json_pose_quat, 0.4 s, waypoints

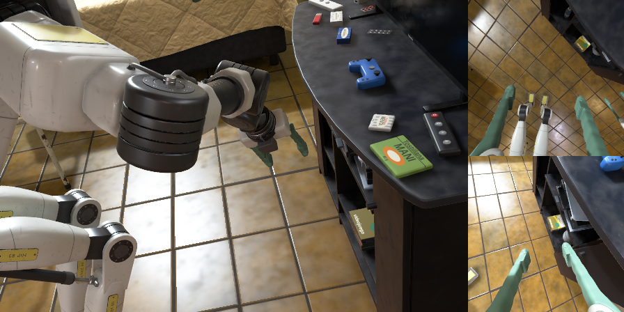R 509 -444 563, 50 21 -84, 69 -68 25, 69. L 591 -28 846, 0 0 -100, 0 -100 0, 124. Camera -103 -1195 1254, 44 69 -57, 76 -63 -18
{"right": {"position": [0.509, -0.444, 0.563], "rotation": [0.010, 0.870, 0.402, 0.284], "gripper": 0.069}, "left": {"position": [0.591, -0.028, 0.846], "rotation": [0.001, 1.000, 0.000, 0.001], "gripper": 0.124}}

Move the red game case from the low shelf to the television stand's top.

{"right": {"position": [0.581, -0.388, 0.450], "rotation": [0.122, 0.785, 0.487, 0.362]}}
